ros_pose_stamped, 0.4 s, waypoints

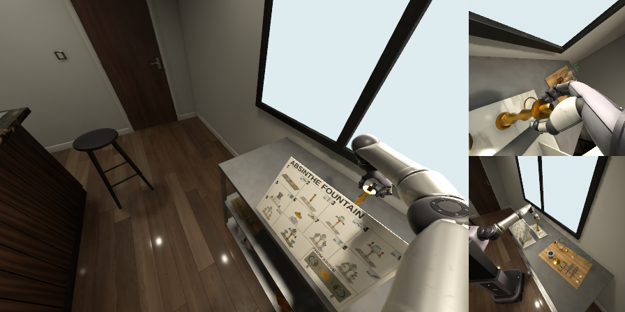R 496 -513 207, 0 0 -100, -60 -80 0, 41, tips 12 12 105, 20 66 105, 5 65 105, -8 34 51. Base. Head 0 41. Camera 136 -3 689, 75 0 -66, 0 -100 0
pose: {position: {x: 0.4955, y: -0.5135, z: 0.2067}, orientation: {x: -0.949, y: 0.316, z: -0.001, w: 0.000}}
gripper: {position: 0.0407}
thumb: {thumb_x: 0.0119, thumb_y: 0.0120, thumb_z: 0.1045}
index: {index_x: 0.0201, index_y: 0.0656, index_z: 0.1050}
middle: {middle_x: 0.0051, middle_y: 0.0651, middle_z: 0.1050}
ring: {ring_x: -0.0082, ring_y: 0.0340, ring_z: 0.0512}
base: {forward: 0.0000, left: 0.0000, turn_left: 0.000}
head: {pan: -0.004, tilt: 0.714}

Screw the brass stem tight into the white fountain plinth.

pose: {position: {x: 0.4947, y: -0.5140, z: 0.2072}, orientation: {x: -0.997, y: -0.074, z: 0.001, w: 0.000}}
gripper: {position: 0.0472}
thumb: {thumb_x: 0.0127, thumb_y: 0.0094, thumb_z: 0.1044}
index: {index_x: 0.0201, index_y: 0.0687, index_z: 0.1051}
middle: {middle_x: 0.0051, middle_y: 0.0684, middle_z: 0.1050}
ring: {ring_x: -0.0082, ring_y: 0.0339, ring_z: 0.0546}
base: {forward: 0.0002, left: 0.0001, turn_left: 0.000}
